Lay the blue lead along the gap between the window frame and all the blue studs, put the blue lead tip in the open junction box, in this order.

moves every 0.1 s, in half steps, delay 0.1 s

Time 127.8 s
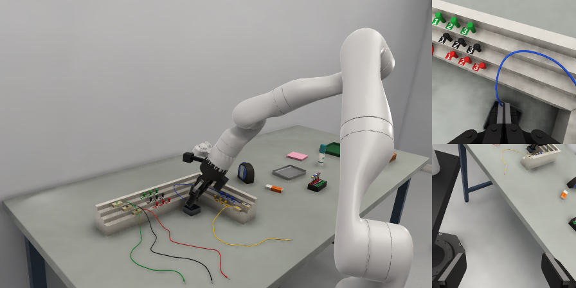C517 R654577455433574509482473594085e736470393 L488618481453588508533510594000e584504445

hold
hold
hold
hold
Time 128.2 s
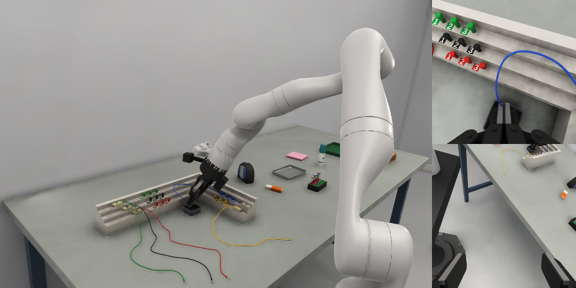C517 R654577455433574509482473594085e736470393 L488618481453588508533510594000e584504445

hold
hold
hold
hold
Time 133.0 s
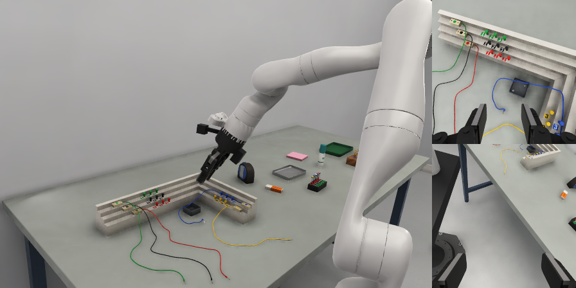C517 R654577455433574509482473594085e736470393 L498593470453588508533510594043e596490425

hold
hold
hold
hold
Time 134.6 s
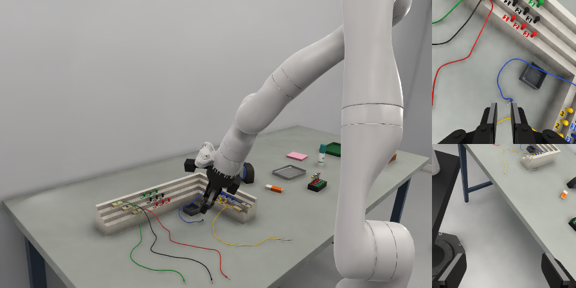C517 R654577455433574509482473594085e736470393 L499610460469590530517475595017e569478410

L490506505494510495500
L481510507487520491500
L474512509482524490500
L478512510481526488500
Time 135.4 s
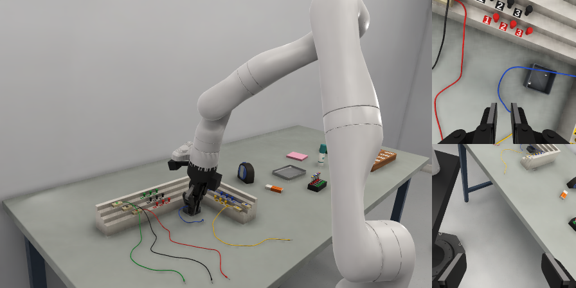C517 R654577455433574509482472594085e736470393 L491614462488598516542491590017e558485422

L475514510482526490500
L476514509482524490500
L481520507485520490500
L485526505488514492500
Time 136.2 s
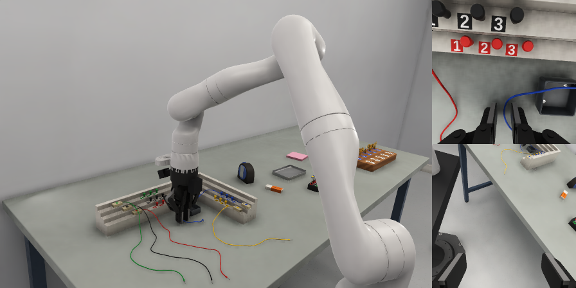C517 R654577455433574509482473594085e736470393 L484623465501600500562500579017e544499436

hold
L500500500500500500483
hold
hold
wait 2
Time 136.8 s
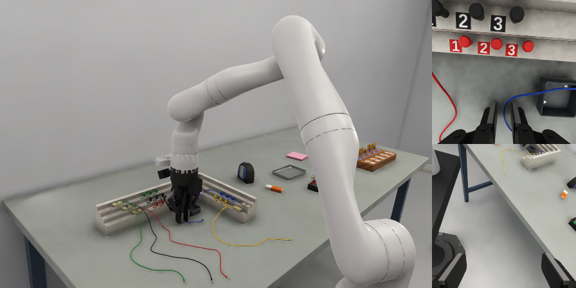C517 R654577455433574509482473594085e736470393 L484623465501600500562500579014e544500437

hold
hold
hold
hold
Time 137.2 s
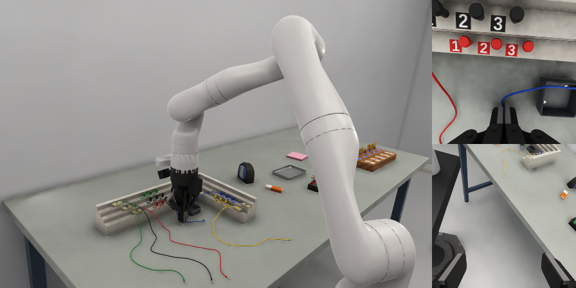C517 R654577455433574509482473594085e736470393 L484623465501600500562500579000e544500437

hold
L501490501501490511500
L503478500499480523500
L506470502497478527500e587488510
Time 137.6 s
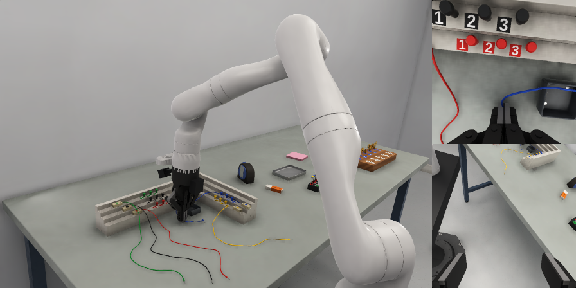C517 R654577455433574509482473595085e736470393 L485621465495600499558503582000e546499437

L501474501498476530500
L502474504496476531500
L499474504495476530500
L495478506495476530500
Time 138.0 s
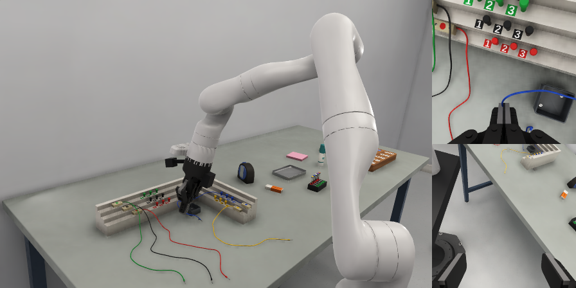C517 R654578455433574509482473595085e736470393 L485615465474597495540516590000e564498440

L495480506495476530500
L494478510498476530500
L489478509498476530500
L489480509495476530500
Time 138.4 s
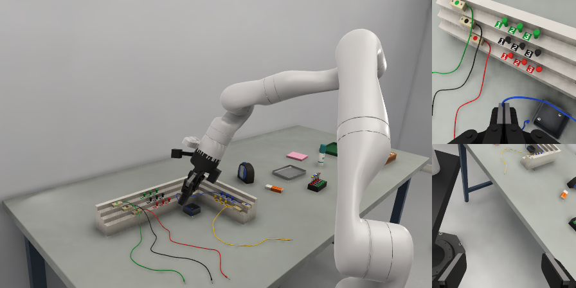C517 R654578455433574509482473594085e736470393 L483610467456589486518524595000e581504446

L488482511495476530500
L488482511496476529500
L486482509496476529500
L487482512499476528500
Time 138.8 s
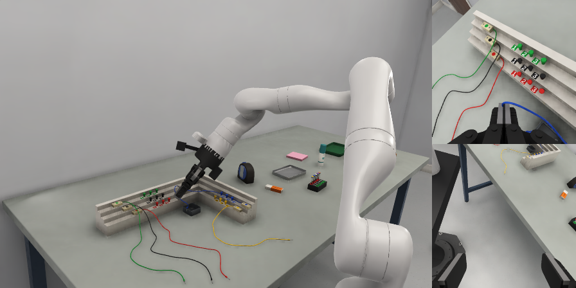C517 R654577455433574509482473594085e736470393 L480606469442577474494528596000e594519455

L487482512502474528500
L487482512507472525500
L488484516510472522500
L490484515515472519500
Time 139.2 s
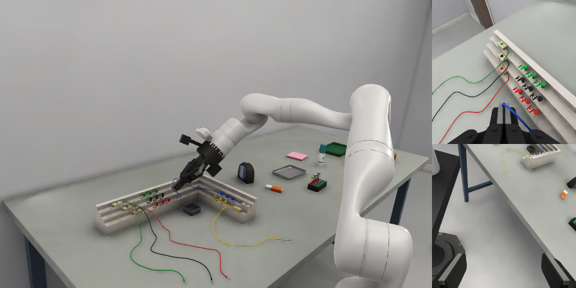C517 R654577455433574509482473594085e736470393 L478601472434565464470521593000e599535462

L491488516521474516500
L493486517525476511500
L495492517524480506500
L502498513519490493500
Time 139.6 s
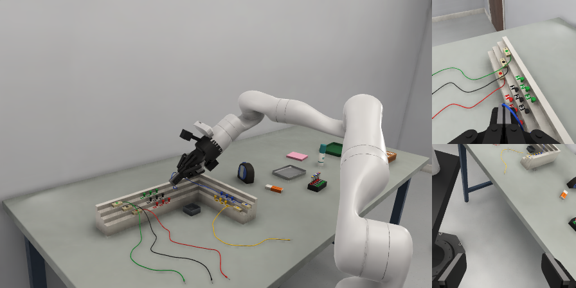C517 R654577455433574509482473594085e736470393 L476598475434564461451502587000e596542465

L507508507512504481500e481458488
L507510498500516476500
L508514494491522474500
L509514492489524474500
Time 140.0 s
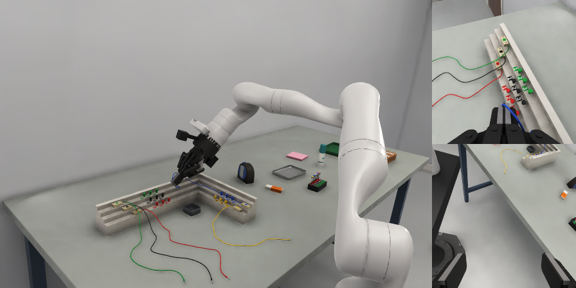C517 R654577455433574509482473594085e736470393 L477600476442575468456504590000e592535463

L511516491486524474500
L511516491486524474500
L508514491487524475500
L508514491486524477500
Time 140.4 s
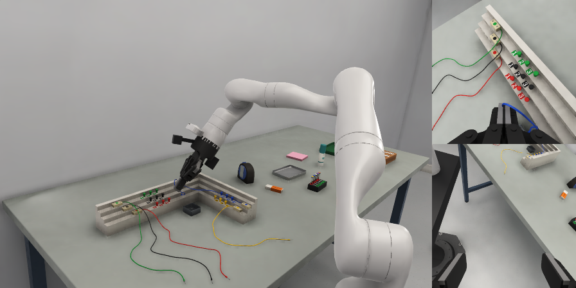C517 R654577455433574509482473594085e736470393 L480603474452582469475521595000e586526460

L509516492484524475500
L508514494486522477500
L504510493490518481500
L505508497495510488500
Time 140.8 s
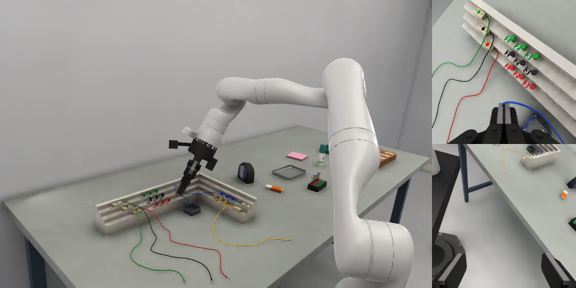C517 R654577455433574509482473594085e736470393 L481607473461586468497533594000e579521458

L501502499498504496500
hold
hold
hold
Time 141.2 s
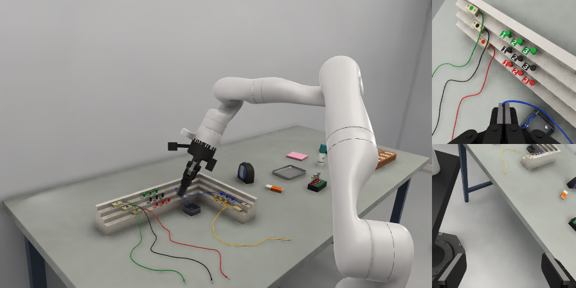C517 R654577455433574509482473594085e736470393 L482607472463587468501535594000e577519458

hold
hold
hold
hold
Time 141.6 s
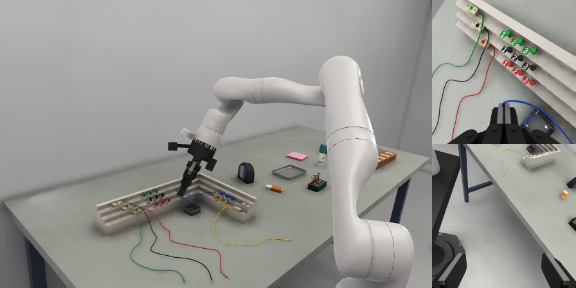C517 R654577455433574509482473594085e736470393 L482607472463587468501535594000e577519458

hold
hold
hold
hold
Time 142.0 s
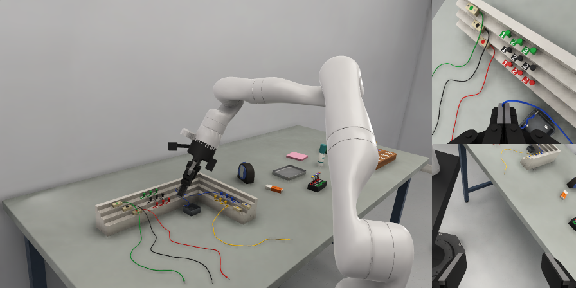C517 R654577455433574509482473594085e736470393 L482607472463587468501535594000e577519458

hold
hold
hold
hold
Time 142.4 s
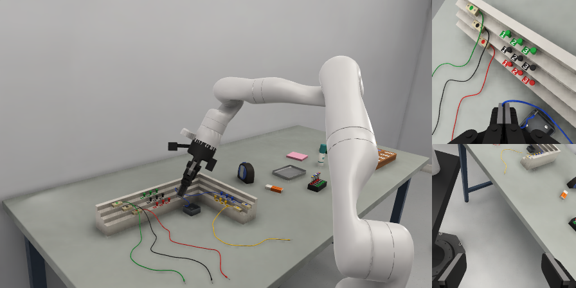C517 R654577455433574509482473594085e736470393 L482607472463587468501535594000e577519458

hold
hold
L504504496503498487500
L507508493508498475500
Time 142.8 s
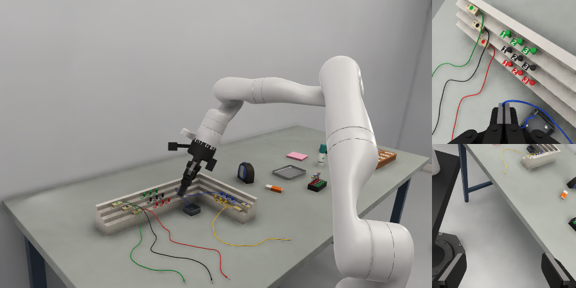C517 R654577455433574509482473594085e736470393 L482608472464588468501534594000e577519458

L501508493512498471500
L504512498515498468500
L496518499514496469500
L492522501512498471500
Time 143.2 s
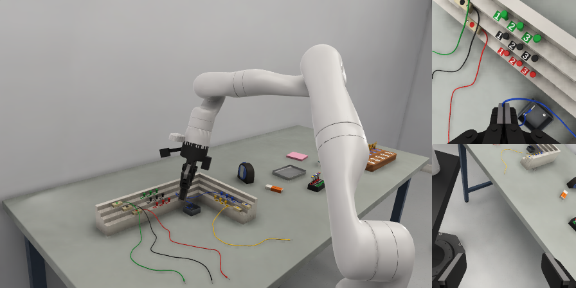C517 R654577455433574509482473594085e736470393 L483610471485596476506525597000e564514454

L490522505512498471500
L486520504511498475500
L486518504511498478500
L488516505510498480500e440518495
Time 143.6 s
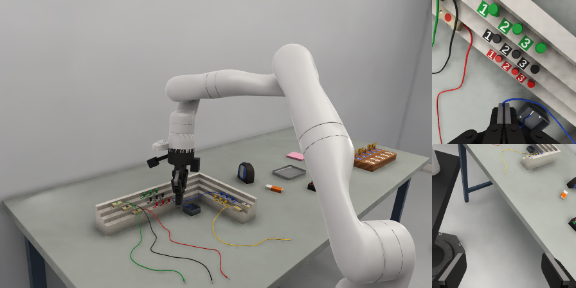C517 R654577455433574509482473594085e736470393 L480615472504599485509515598000e547514451

L489508501505498488500
L497506500
hold
hold
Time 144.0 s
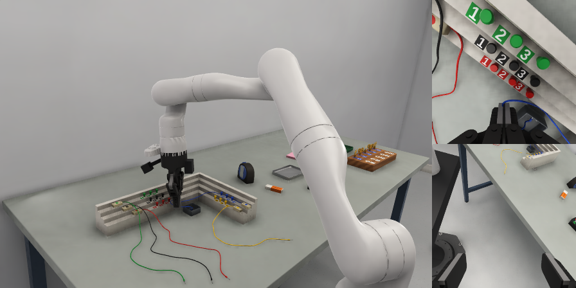C517 R654577455433574509482473594085e736470393 L479616473511599488509511599000e539517450

hold
L500498500500500500521
hold
L500500500
hold
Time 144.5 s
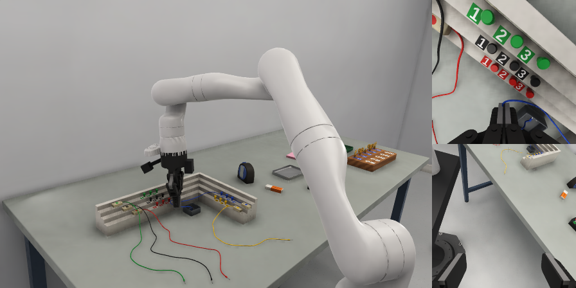C517 R654577455433574509482473594085e736470393 L479616473511599488509511599000e539517450

hold
hold
hold
hold
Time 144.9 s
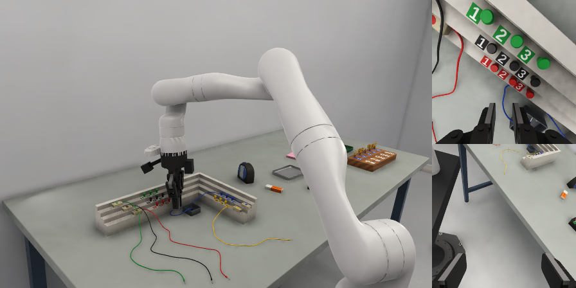C517 R654577455433574509482473594085e736470393 L479616473511599488509511599021e539517450

hold
hold
hold
L504480496509502508500
